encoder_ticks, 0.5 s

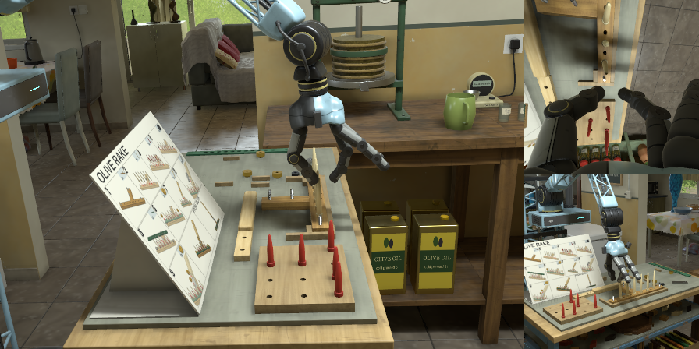R joints 1 56 -11 77 14 43 -18, 888 -96 150, 10 1 -99, 99 2 10, 22, tips 0 -24 176, 30 123 159, 0 21 178, -30 124 157. Torso joints 676. Base. Camera 835 -1228 565, -6 94 -34, 100 5 -5
2056,2685,1928,2921,2211,2536,1847,22,0,-24,176,30,123,159,0,21,178,-30,124,157,676,0,0,2048

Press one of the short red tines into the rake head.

2156,2727,1943,2853,2204,2560,1771,22,0,-24,176,30,125,157,0,22,178,-30,124,158,676,0,0,2048
